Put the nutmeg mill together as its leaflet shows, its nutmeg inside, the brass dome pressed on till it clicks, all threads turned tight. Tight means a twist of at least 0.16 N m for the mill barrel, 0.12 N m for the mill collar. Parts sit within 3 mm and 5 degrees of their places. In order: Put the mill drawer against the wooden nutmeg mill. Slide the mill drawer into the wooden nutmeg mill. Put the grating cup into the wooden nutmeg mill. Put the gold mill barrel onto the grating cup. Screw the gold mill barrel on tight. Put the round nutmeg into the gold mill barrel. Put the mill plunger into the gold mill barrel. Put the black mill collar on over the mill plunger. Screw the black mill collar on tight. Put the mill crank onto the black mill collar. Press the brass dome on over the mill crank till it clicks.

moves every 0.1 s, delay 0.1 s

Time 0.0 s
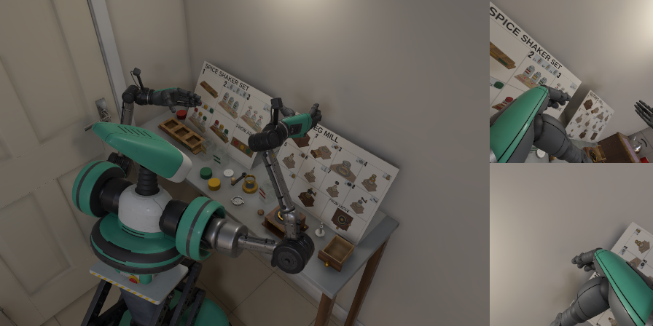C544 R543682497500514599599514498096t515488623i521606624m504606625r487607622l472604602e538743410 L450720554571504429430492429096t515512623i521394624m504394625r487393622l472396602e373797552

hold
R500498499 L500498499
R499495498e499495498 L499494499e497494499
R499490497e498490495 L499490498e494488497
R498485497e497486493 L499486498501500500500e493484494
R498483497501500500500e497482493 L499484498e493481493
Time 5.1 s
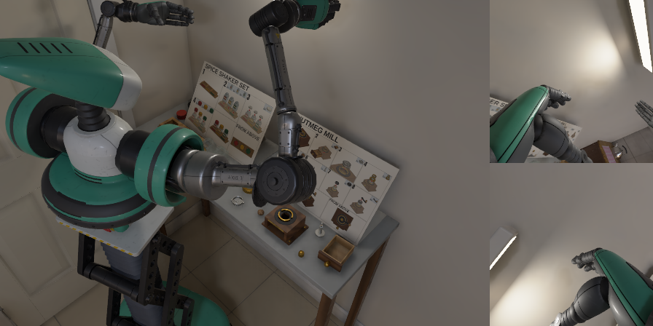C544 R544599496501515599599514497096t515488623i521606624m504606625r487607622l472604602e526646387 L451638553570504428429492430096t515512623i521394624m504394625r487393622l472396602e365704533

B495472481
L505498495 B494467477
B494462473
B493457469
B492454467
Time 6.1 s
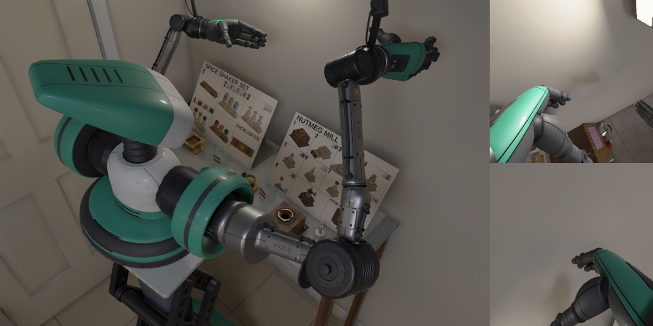C544 R587599438521514597596514477096t515488623i521606624m504606625r487607622l472604602e544646339 L508638514553504415416492447096t515512623i521394624m504394625r487393622l472396602e416704515

B492459470
B494463473
B495468477
B496474482
B497481487
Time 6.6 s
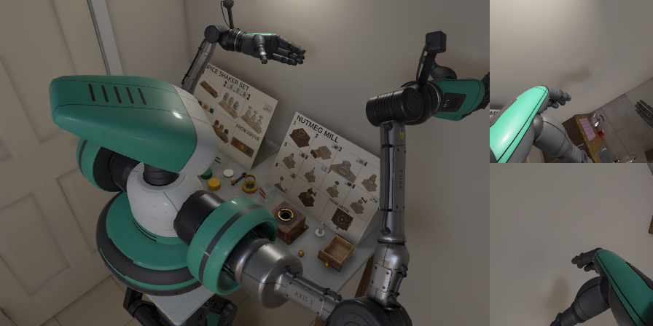C544 R601599411530514594594514468096t515488623i521606624m504606625r487607622l472604602e550646313 L529638493545504411411492455096t515512623i521394624m504394625r487393622l472396602e441704502

B498488492
hold
hold
hold
hold
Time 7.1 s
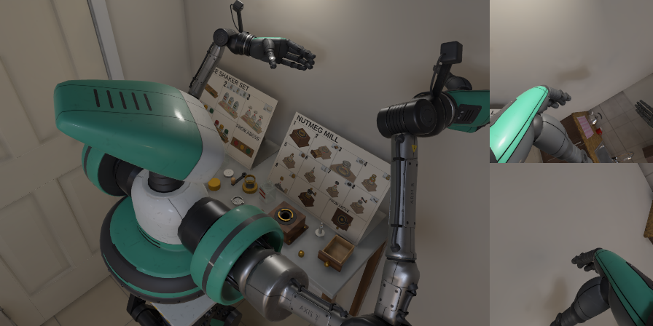C544 R605599402533514594593514466096t515488623i521606624m504606625r487607622l472604602e551646306 L535638487543504410410492457096t515512623i521394624m504394625r487393622l472396602e447704498

hold
hold
hold
hold
hold
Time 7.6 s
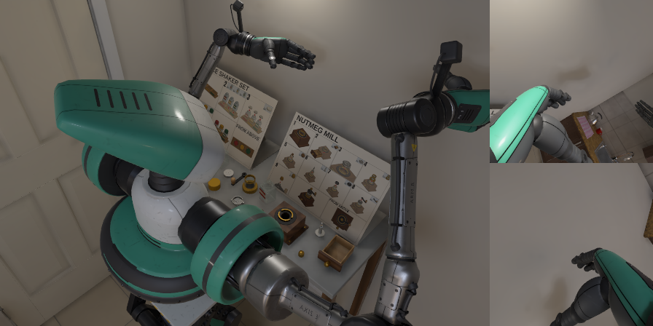C544 R605599403533514593593514466096t515488623i521606624m504606625r487607622l472604602e551646306 L535638487543504410410492457096t515512623i521394624m504394625r487393622l472396602e447704498

hold
hold
hold
Li501500500r500511501l500502501
Li502500500m501500500r500542494l502524507
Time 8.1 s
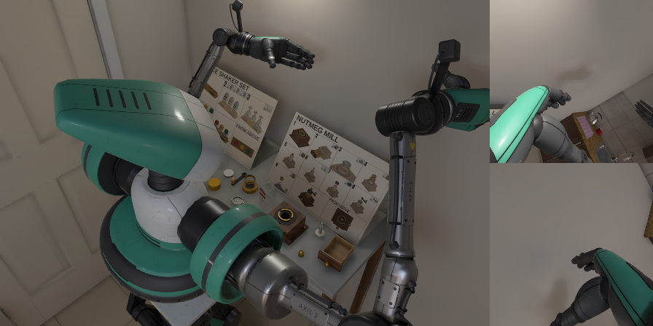C544 R604599403533514593593514466096t515488623i521606624m504606625r487607622l472604602e551646306 L535638488543504410410492457096t515512623i521394624m504394625r487393622l472396602e447704498

Lm502500500r502564467l506554496
Li502500500r503552448l507562468
Lr502525456l504539454
Ll502512462
Lr500500495
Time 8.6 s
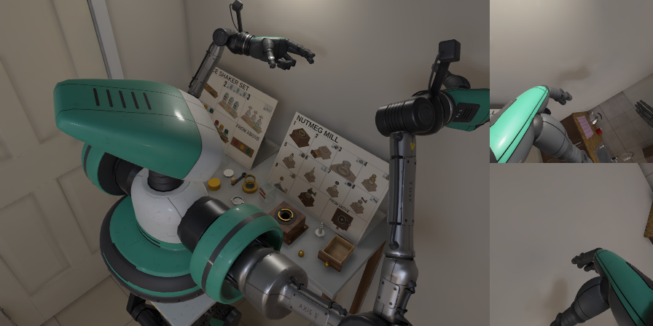C544 R604599403533514593593514466096t515488623i521606624m504606625r487607622l472604602e551646306 L535638488543504410410492457096t515512623i524395624m506394625r490461573l478462570e447704498

Lr500499495l501499494
L500501500l500500498
L500506502502499499500
L499514504506499499500
L498523506509498498500
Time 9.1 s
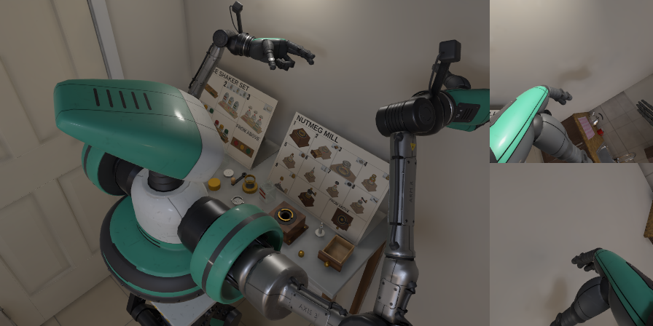C544 R604599403533514593593514466096t515488623i521606624m504606625r487607622l472604602e551646306 L535640488544506410410494456096t515512623i524395624m506394625r490460567l478461560e446704497

L498532508513497497500e490517493
L497542510517497497500e487521490
L494550511520497497500e482523489
L491558511524498497500e477524487
L488565510527498498500e474525484
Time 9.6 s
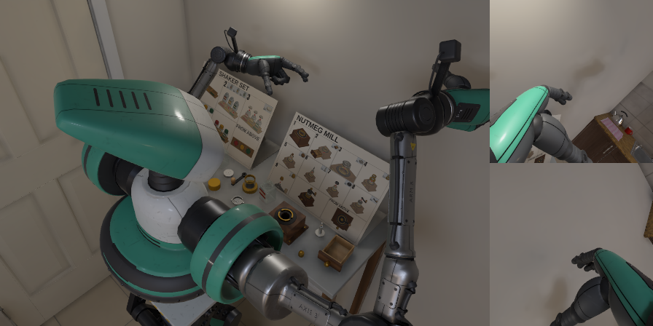C544 R604599403533514593593514466096t515488623i521606624m504606625r487607622l472604602e551646306 L533662493549529418413512452096t515512623i524395624m506394625r490460567l478461560e439714494

L485569510530499500500e472525481
L481572509532501501500e469523480
L477574507534503502500e466521478
L472574506535505504500e464518476
L469572504535507506500e464514475
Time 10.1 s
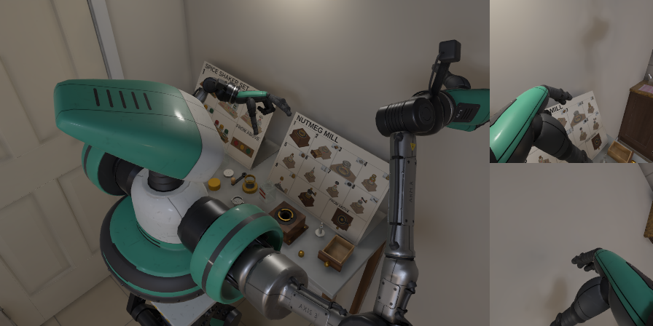C544 R604599403532514593593514466096t515488623i521606624m504606625r487607622l472604602e551646306 L524702499549569446413536467096t515512623i524395624m506394625r490460567l478461560e423727483

L466567502535509507500e463510476
L464562500534511507500e464507476
L463556498531513508500e466504477
L463549497529515509500e469500479
L465542497526515509500e472497481
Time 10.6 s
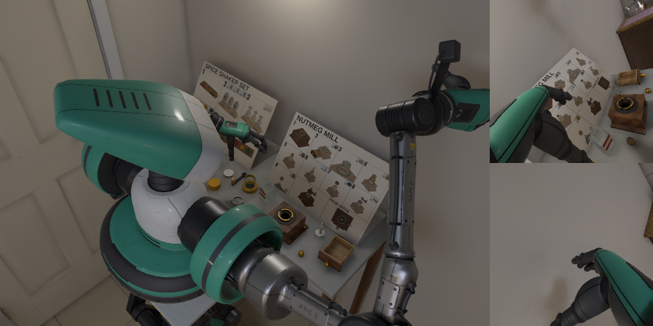C544 R604599403533514593593514466096t515488623i521606624m504606625r487607622l472604602e551646306 L504736501533594490406534507096t515512623i524395624m506394625r490460567l478461560e404732469

L469535496523514508500e475496484
L473528496519513507500e479495487
L478521496515511507500e483495490
L483515498511509505500e488495493
L489510498507506503500e492497495
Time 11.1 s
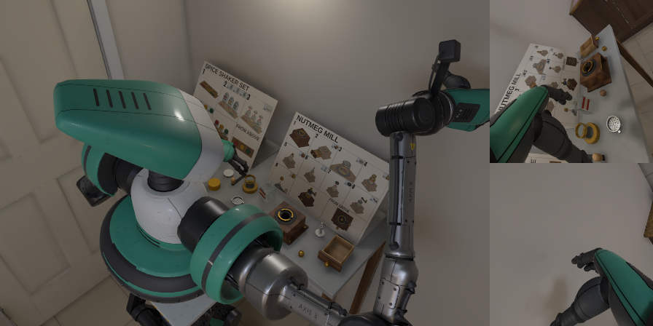C544 R604599403533514593593514466096t515488623i521606624m504606625r487607622l472604602e551646306 L489752500522596518408514538096t515512623i524395624m506394625r490460567l478461560e391730460

L494505499504503502500e496499498
Le499500500
hold
hold
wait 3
Ri501500500m501500500r500484501l500495502 L500500500
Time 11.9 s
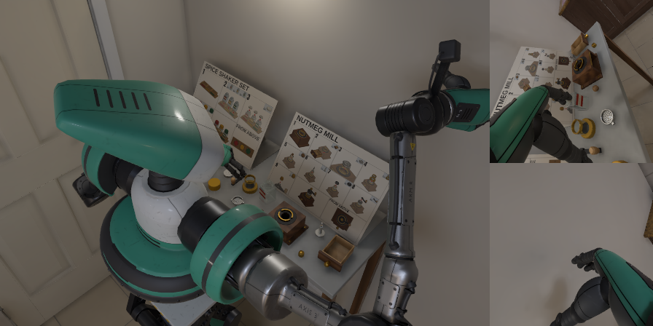C544 R604599403533514593593514466096t515488623i521606624m504606625r487607622l472604602e551646306 L487754500521595522410509542096t515512623i524395624m506394625r490460567l478461560e389730459

Ri502500500r500456492l502471507
Rm502500500r502438465l506442491
Ri502500500r503451448l507441464
Rr503477457l505466455
Rr501496479l501493468
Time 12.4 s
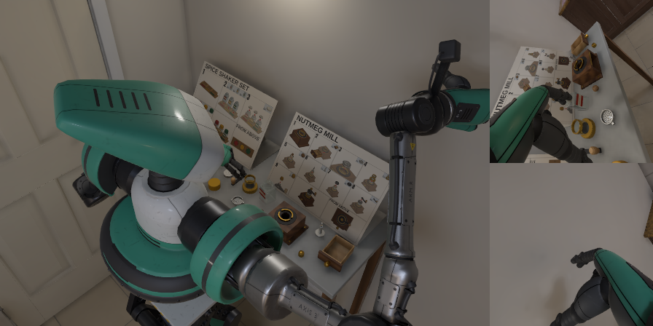C544 R604599403533514593593514466096t515488623i523605624m506606625r490540581l479540584e551646306 L487754500521595522410510542096t515512623i524395624m506394625r490460567l478461560e389730459

Rl500501486
Rr500501496l500500494
R501501500
R502505502498499500500r500500498
R504510503495498499500r500500499
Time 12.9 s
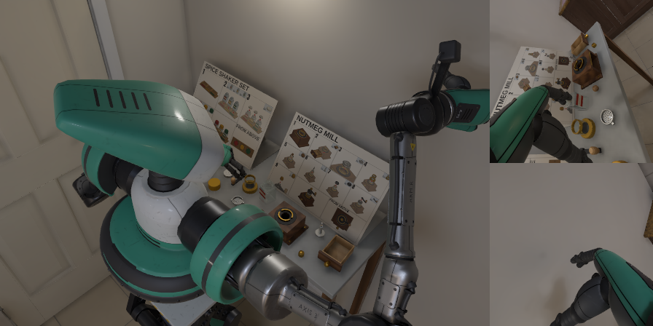C544 R605600403532515593593514466096t515488623i524605624m506606625r490540567l478539560e551647306 L487754500521595522410510542096t515512623i524395624m506394625r490460567l478461560e389730459

R507516505492497499500
R509523507489496498500
R511530509487494498500e510514503
R512536510484493497500e513518505
R512542511482491496500
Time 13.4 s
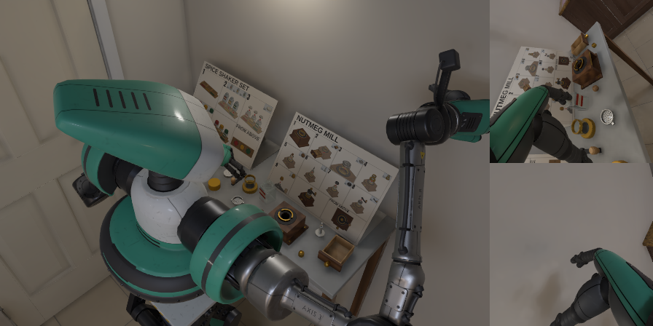C544 R608612407526531592596504472096t515488623i524605624m506606625r490540566l478539560e554651307 L487754500521595522410510542096t515512623i524395624m506394625r490460567l478461560e389730459

R511549511480489496500
R510555512478487495500
R509560512477485494500
R506564512476483494500
R503567511476481494500e508532507
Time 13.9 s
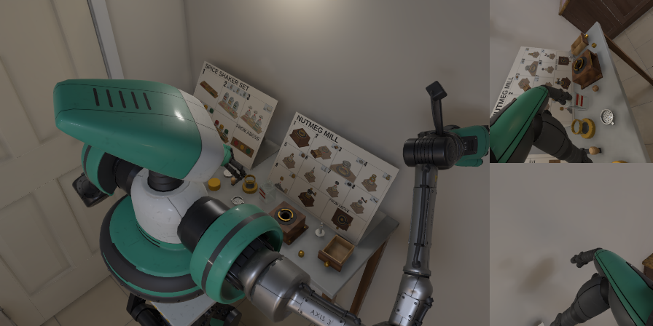C544 R613638412512559580599489493096t515488623i524605624m506606625r490540566l478539560e560663310 L487754500521595522410510542096t515512623i524395624m506394625r490460567l478461560e389729459

R499570510476479493500e505535506
R495573509477476492500e502537506
R491572507478474491500e499538506
R487573506479473490500e497537507
R483573505480472490500e494538506
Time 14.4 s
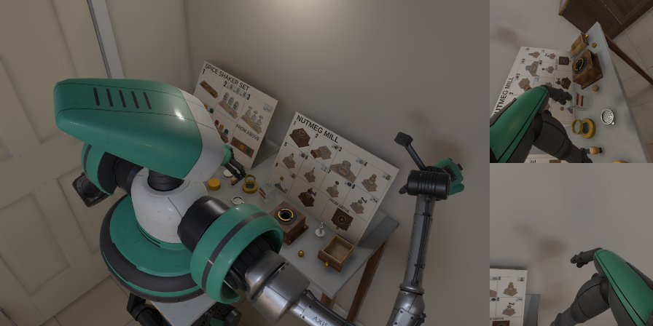C544 R609681416495589546588481544096t515488623i524605624m506606625r490540566l478539560e562682313 L487754500521595522410510542096t515512623i524395624m506394625r490460567l478461560e389729459

R480570504482470490500e491538506
R477566504485469490500e488538506
R474562503487470490500e484537504
R472558502489470490500e482535505
R471553503492470489500e480532505
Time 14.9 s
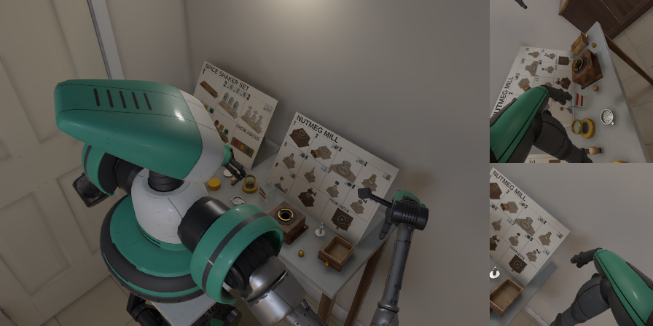C544 R597717417497598517548486587096t515488623i524605624m506606625r490540566l478539560e557703316 L487754500521595522410510542096t515512623i524395624m506394625r490460567l478461560e389730459

R470549503494471490500e479530504
R470544503496472490500e478528504
R471539503497474490500e477525504
R472534503499476491500e477522504
R474529503500478492500e478519503
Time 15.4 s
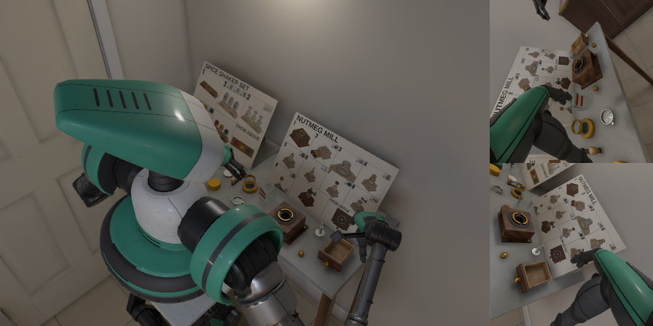C544 R582741419510599511497489599096t515488623i524605624m506606625r490540566l478539560e545719319 L487754500521595522410510542096t515512623i524395624m506394625r490460567l478461560e389730459

R475525503501481493500e480516503
R478520503501483493500e481514503
R481516503502485494500e483511503
R484513503502488495500e486509502
R487510503501491496500e489507502
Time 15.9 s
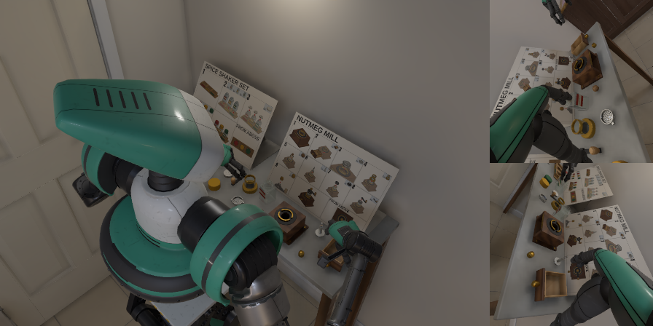C544 R570752420519596518464489593096t515488623i524605624m506606625r490540566l478539560e534727320 L487754500521595522410510542096t515512623i524395624m506394625r490460567l478461560e389729459

R491508502501493497500e492505502
R494504501501496498500e494503501
hold
hold
hold
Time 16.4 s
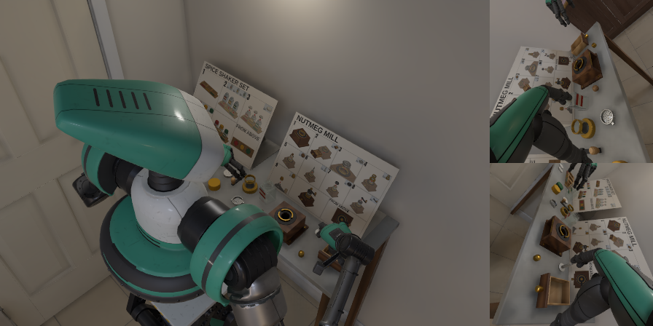C544 R567754421522595521456490589096t515488623i524605624m506606625r490540566l478539560e530729321 L487754500521595522410510542096t515512623i524395624m506394625r490460567l478461560e389729459

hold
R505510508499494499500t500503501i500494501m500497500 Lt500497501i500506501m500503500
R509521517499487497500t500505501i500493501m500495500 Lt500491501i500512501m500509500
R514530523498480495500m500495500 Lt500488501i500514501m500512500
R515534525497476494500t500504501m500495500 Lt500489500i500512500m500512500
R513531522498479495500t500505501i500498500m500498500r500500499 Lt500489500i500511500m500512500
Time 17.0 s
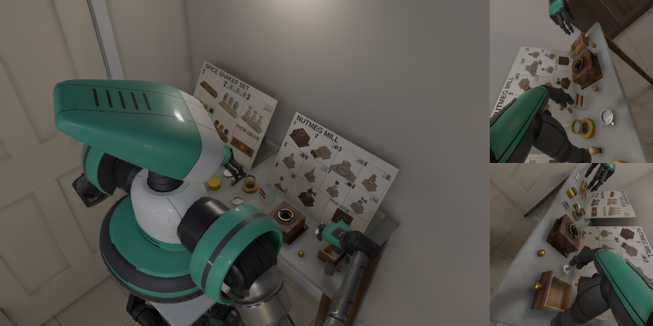C544 R570762428522595523441494581093t515492624i524599625m506602625r490540566l478539560e537729327 L487754500521595523410510542085t515504624i524406626m506402625r490460567l478461560e389729459

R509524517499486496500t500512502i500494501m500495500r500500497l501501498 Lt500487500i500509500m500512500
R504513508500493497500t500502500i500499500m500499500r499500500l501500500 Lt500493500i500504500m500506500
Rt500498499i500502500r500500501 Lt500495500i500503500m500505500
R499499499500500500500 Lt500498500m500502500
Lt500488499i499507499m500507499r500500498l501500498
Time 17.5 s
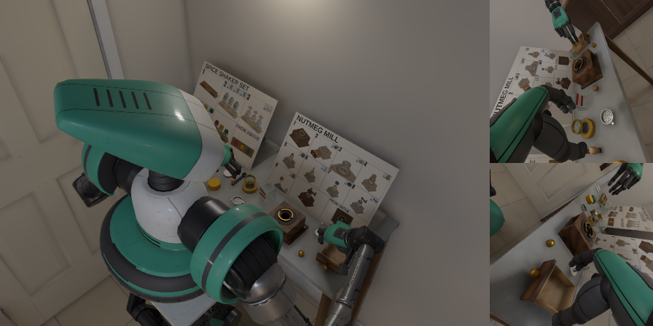C544 R574773435522594526424500565084t515498625i524596626m506598625r490540566l479539559e544730337 L487754500521595522410510542058t515490624i524418626m506416625r490460567l478461560e389729459

Lt500499500i500501500m500501500r500500499l501500500
R499500499 Lt500501500i500499500
R492499491500502500500 Lr500500501l500500501
R485498483500504500500e486500479 Lt500502500
R483499479500504500500
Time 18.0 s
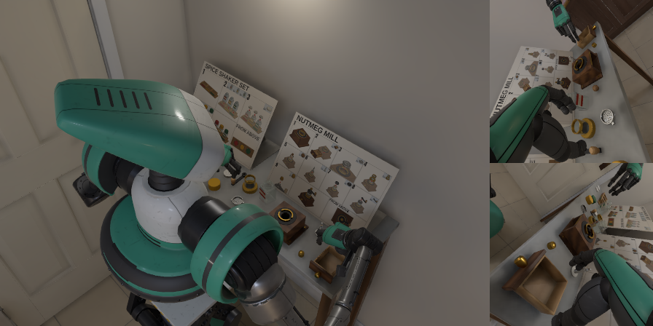C544 R572773432523594525425500566088t515495624i524598626m506599625r490540566l479539559e543730335 L487754501521595522410510542054t515488624i524419625m506418625r490460566l479461559e389729459

R484501481500504500500
R490502489
R497501497500501500500
hold
hold
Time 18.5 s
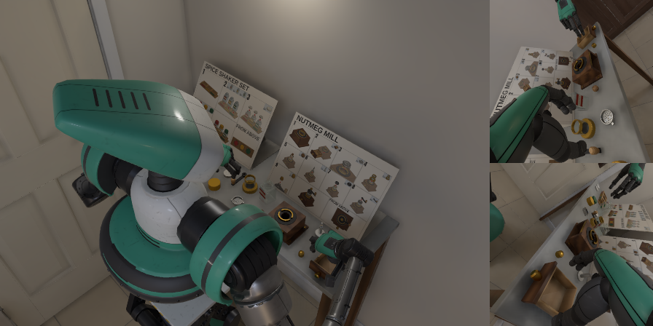C544 R567773426524594525429500570088t515495624i524598626m506599625r490540566l479539559e537729326 L487754500521595522410510542054t515488624i524419625m506418625r490460566l479461559e389729459

R499506498
R497513496
R497518496
R499519498
R500516499
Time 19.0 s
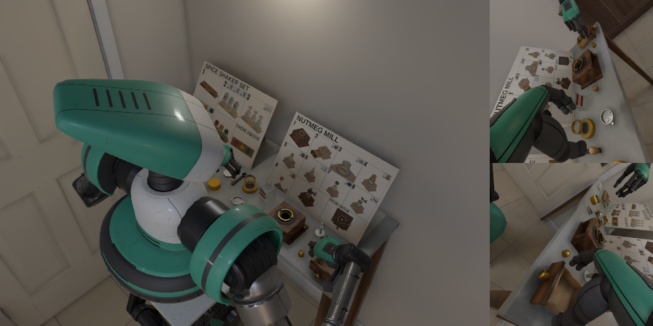C544 R566779425524594524429500570088t515495624i524598626m506599625r490540566l479539559e535730326 L487754500521595522410510542054t515488624i524419625m506418625r490460566l479461560e389729459

R500511500
R500506500
hold
hold
hold
hold
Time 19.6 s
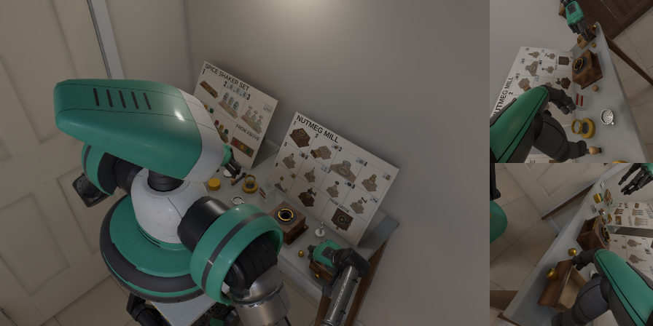C544 R566783425524594524429500570088t515495624i524598626m506599625r490540566l479539559e534730326 L487754500521595522410510542054t515488624i524419625m506418625r490460566l479461559e389729459

Rt500504500i500498500m500497500
Rt500509500i500492500m500492500
Rt500513500i500489500m500488500
Rt500512500i500489500m500488500
Rt500511500i500489500m500488500
Rt500507500i500499500m500498500
Rt501521499i499494500m500493499r500500497l500500498
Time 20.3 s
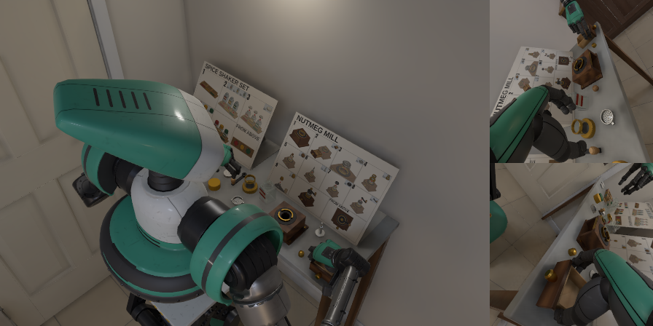C544 R566783425524594524429500570069t515505624i524588625m506589625r490540566l479539559e534730326 L487754500521595522410510542054t515488624i524419625m506418625r490460566l479461559e389729459

Rt502534496i499488500m500487498l500500497
Rt502535495i499485500m500484497r500500497l501500497
Rt502535494i499482499m500482497r500500497l501501497
R499498500r500500497
R496491498r500500497l500500498
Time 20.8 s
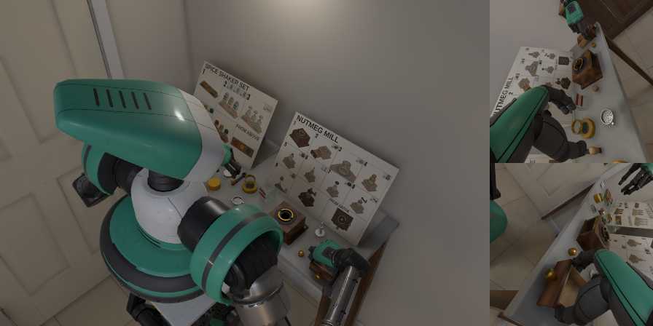C544 R566783425524594524429500570066t515508625i524588626m506589625r490540563l479539556e534730326 L487754500521595522410510542054t515488624i524419625m506418625r490460566l479461559e389729459

R490483495r500500497l500500498
R472479494
R455478495r500501497l500501498e482497482
R444482500e478501486
R441488506e478504492
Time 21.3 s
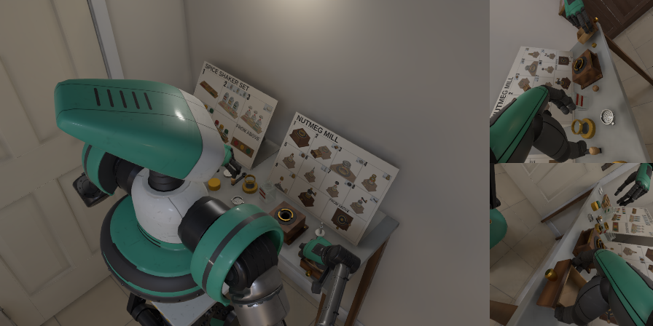C544 R555775423524594524429500570066t515508625i524588626m506589625r491540559l479540553e530728320 L487754500520595522410510542054t515488624i524419625m506418625r490460566l479461560e389729459

R440494511r499501499l500501499e477508500
R441498515e476511506
R443502520e475514514
R447506525r500501499l500501499e474517521
R458512531500500500500e478518529
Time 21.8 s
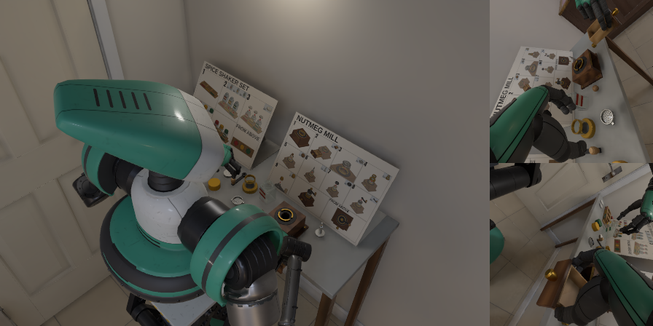C544 R527771428524594524429500570066t515508625i524588626m507589625r490541557l478541552e518733321 L487754500521595522410510542054t515488624i524419625m506418625r490460566l479461560e389730459

R472517535e485517533
R490515529e494511528
R503512519
R506507509
hold
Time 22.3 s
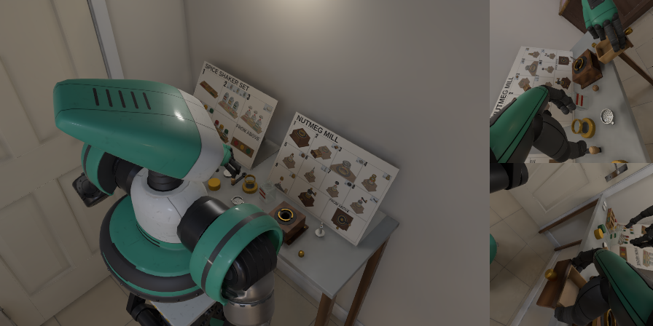C544 R512778444524594524429500570066t515508625i524588626m507589625r490542556l478542551e511740335 L487754501521595522410510542054t515488624i524419625m506418625r490460566l479461560e389729459

hold
hold
R505499505498501501500
R510499512497503501500
R514499516498502501500
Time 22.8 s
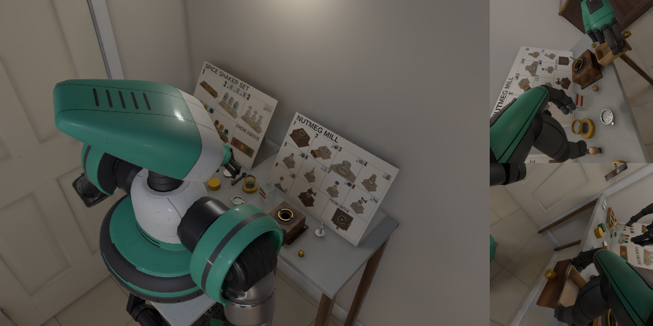C544 R513779445524594523429500571066t515508625i524588626m507589625r490542556l478542551e512741336 L487754500521595522410510542054t515488624i524419625m506418625r490460566l479461560e389729459

R516499516
R517499516
R516499516
R513499514
R511499511e502501512
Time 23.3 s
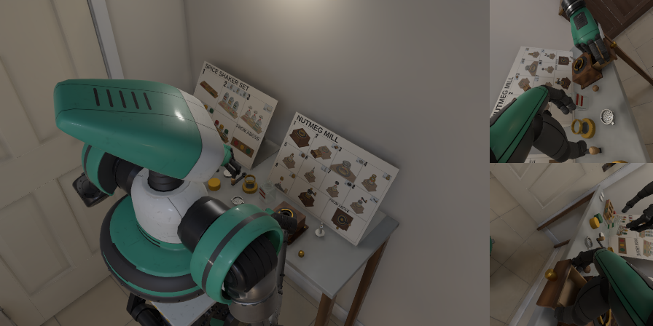C544 R521779453523595521430501572066t515508625i524588626m507589625r490542556l478542551e517743347 L487754500521595522410510542054t515488624i524419625m506418625r490460566l479461560e389729459

R506500506500501500500e499501507
hold
R500499500
hold
hold
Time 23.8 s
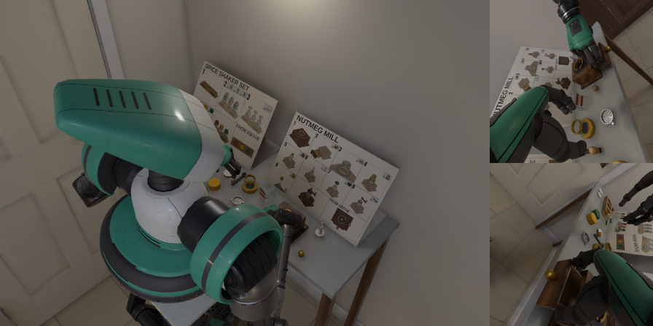C544 R524779457523595521431501572066t516508625i524588626m507589625r490542556l478542551e517743350 L487754500521595522410510542054t515488624i524419625m506418625r490460566l479461560e389729459

hold
R500500500t500518499i500491500m499490499
R500501499t499500500i500500501m500499500
Rt500499500i500501500m500501500
Rt500499500i500502500m500502500
Rt500499500i500502500m500502500
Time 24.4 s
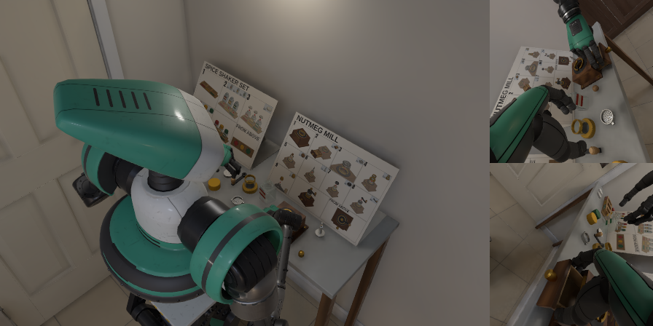C544 R524779457523595521431501572070t515506625i524590626m506590626r490542556l478542551e517743350 L487754500521595522410510542054t515488624i524419625m506418625r490460566l479461559e389729459

Rt500498500i500503500m500502500
Rt500490500i500508500m500508500r500500503l500498503
R499498500t500491500i500506500m500507500r500499504l500499503
R498489499t500494500i500503500m500504500r500498508l501498506
R496481496500499500500t500502500i500498500m500497500r500499508l501498507
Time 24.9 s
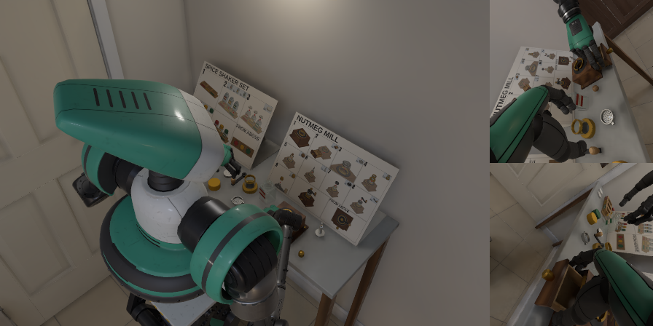C544 R524779456523595521431501572086t515497625i524598626m506597626r490542558l478541553e517743350 L487754500521595522410510542054t515488624i524419625m506418625r490460566l479461559e389729459

R489485489500495499500t500509500i500492500m500490500
R482495481500492498500t500511500i500490500m500489500
R480506478499490497500t500510500i500490500m500489500
R483513482499490497500t500503500i500492500m500495500
R493518493t500503500i500497500m500496500e498499493
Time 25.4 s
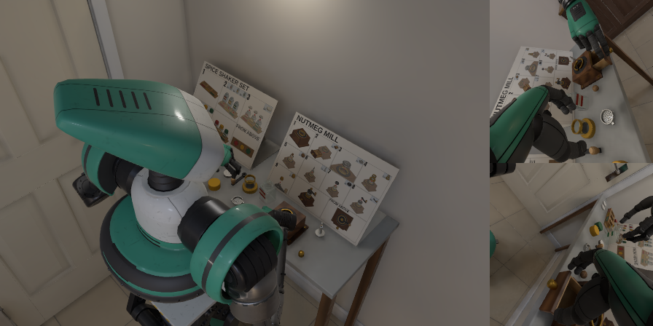C544 R518774450524594523424503565066t515506625i524588626m506587626r490541566l479539560e518742344 L487754500521595522410510542054t515488624i524419625m506418625r490460566l479461560e389729459

R504518504500498500500i500497500e499501503
R513511512e503502512
R517504516t500499500i500501500
R516500516t500508499i499497499m500495499r500500499l500501499
R514499514t500518498i499492499m500491498r500500497l501500497
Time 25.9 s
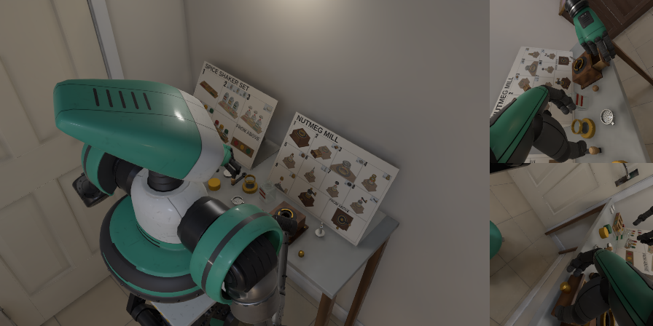C544 R520781452524594524421505561059t515509625i524583626m506583626r490541566l479539560e519742346 L487754500521595522410510542054t515488624i524419625m506418625r490460566l479461560e389729459

R511499511t501525496i499487498m500488497
R508499508t501515498i500493500m500495499r500500497l501500497
R505500504t500501500i500500501m500501500r500500497l501500497
Rt499483502i501508501m500508502r500500502l500500502
Rt499481502i501509500m499512502r500500502
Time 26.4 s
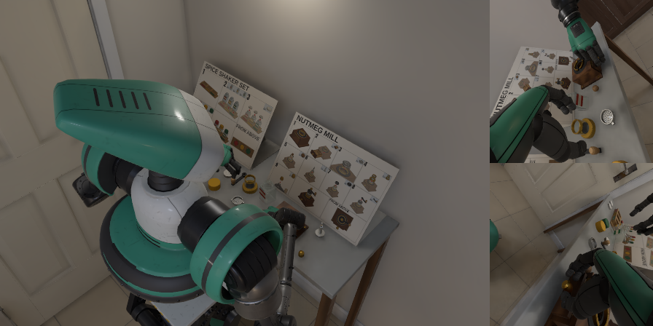C544 R525781457524594524420505560028t516530622i523573625m507573623r490540562l479539556e522742351 L487754500521595522410510542054t515488624i524419625m506418625r490460566l479461560e389729459

R500499501m499512502
Rt498490501m499509501r500500502
R500500500t497493500l500500501
Rt497494500
R500500498t496495500m500497500 L503506499500504502500
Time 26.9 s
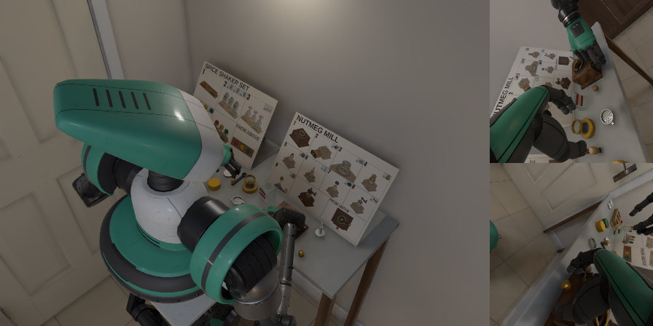C544 R525781457524594524421505561057t517512625i524582625m506587626r490540565l479539559e522742351 L487754500521595522410510542054t515488624i524419625m506418625r490460566l479461560e389729459

R497499496m501495500 L507515498499509505500
R495495494 L510523497498516508500
R493489493t500499499i500499500m500499499 L511526497497521510500
R497484493t501506500i500493501m500495500 L511526497496524511500
R503481493500502501500t501511500i500488500m500490500 L511525498495525510500
